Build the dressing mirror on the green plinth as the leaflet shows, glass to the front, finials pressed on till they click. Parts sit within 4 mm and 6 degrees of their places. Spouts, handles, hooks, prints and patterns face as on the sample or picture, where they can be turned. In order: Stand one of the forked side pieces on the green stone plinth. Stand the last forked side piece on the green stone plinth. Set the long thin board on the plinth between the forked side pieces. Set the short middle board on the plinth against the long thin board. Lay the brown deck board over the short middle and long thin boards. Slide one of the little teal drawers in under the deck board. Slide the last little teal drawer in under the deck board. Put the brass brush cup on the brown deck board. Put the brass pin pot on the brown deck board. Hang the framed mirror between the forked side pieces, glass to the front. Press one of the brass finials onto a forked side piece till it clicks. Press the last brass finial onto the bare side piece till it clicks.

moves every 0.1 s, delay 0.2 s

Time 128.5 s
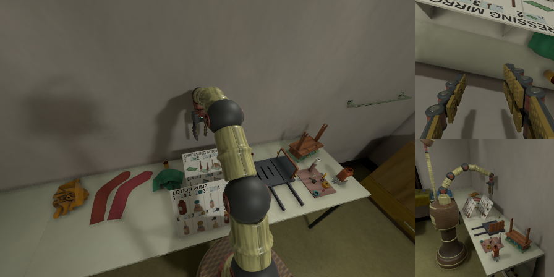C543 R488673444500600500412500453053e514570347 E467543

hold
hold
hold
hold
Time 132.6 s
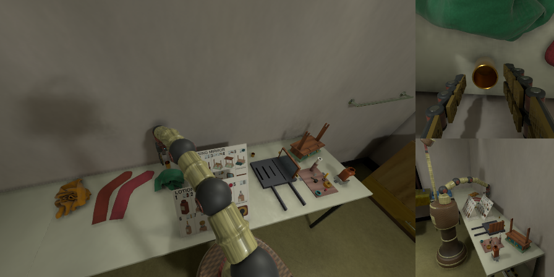C543 R424735440500600499406499467053e474621358 E467543

hold
hold
R502498498500499500460
R501498498500499500460
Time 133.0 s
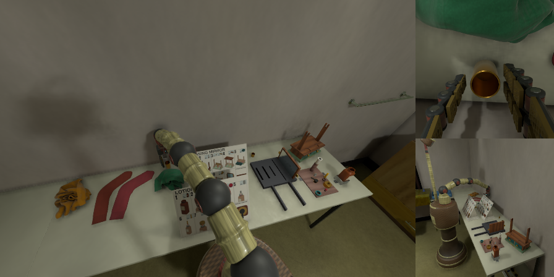C543 R424740440500600499406499467053e474625359 E467543

R501498499500500500460
hold
hold
R502498499500500500460
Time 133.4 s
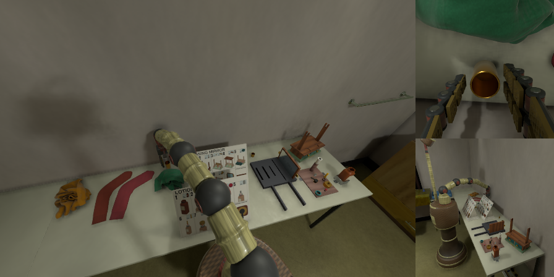C543 R423740440500600499406500467053e474625359 E467543

R502498498500500500460
hold
R501498499
hold
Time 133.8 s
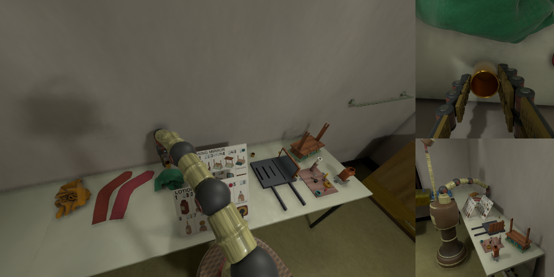C543 R424740440500600499406500467037e474625359 E467543

R501497499
R502492499
R502486499
R501478499
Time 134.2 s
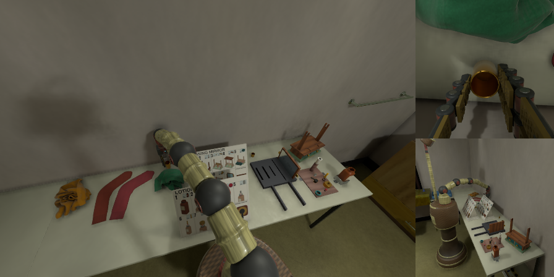C543 R423740440500600499406500467037e474625359 E467543

R501475498
R501482499
hold
hold
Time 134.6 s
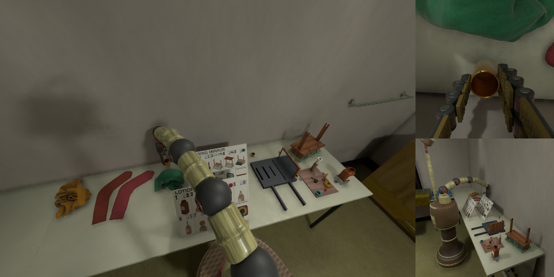C543 R423734440500600499406500467036e474620358 E467543

hold
R502484497
R504470494
R506455487500501501500
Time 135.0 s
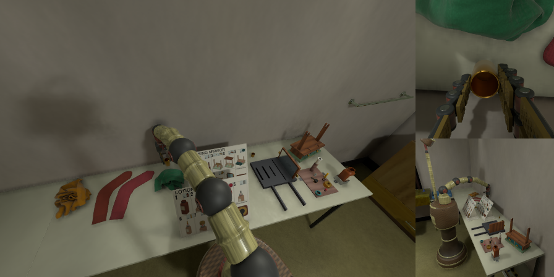C543 R423732440500600499406500467036e474619358 E467543

R510453477
R512454469500502500500
R515461461499503499500
R517468456499503499500
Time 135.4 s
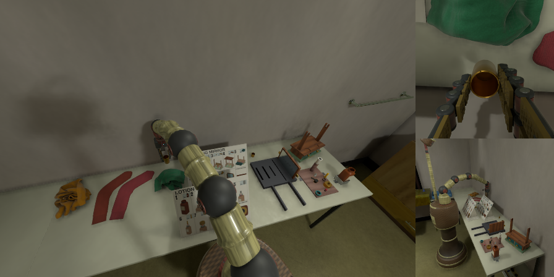C543 R425717435499600500405499468036e477603353 E467543

R518473453499503500500
R518477450499503500500
R519479449499503499500
R519480449499503499500
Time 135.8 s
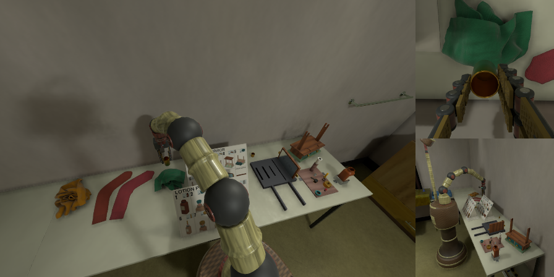C543 R431703418499600501404499472036e482580341 E467543

R519481449498503500500
R520483449498503500500
R520487451499503499500
R516497460499503499500
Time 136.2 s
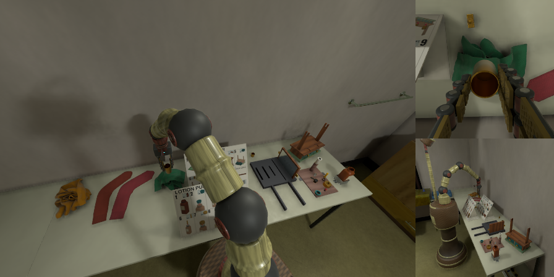C543 R438695397499600500403499476036e489564326 E467543

R510505472
R505506487
R502502497
hold
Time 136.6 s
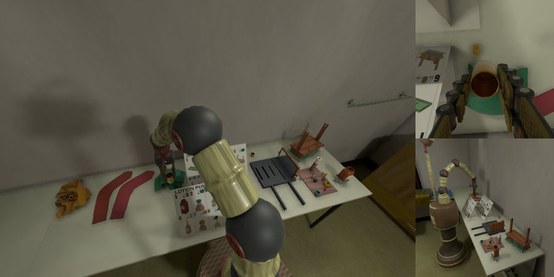C543 R444693382499600500402499480036e493557317 E467543

hold
hold
hold
B500499500
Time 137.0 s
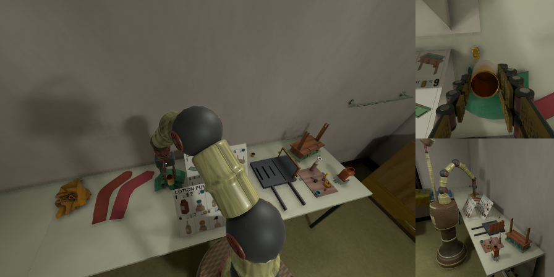C543 R445694380499600499402499480036e493557316 E467543

B498495500
B496488500
B493482500
B491476500
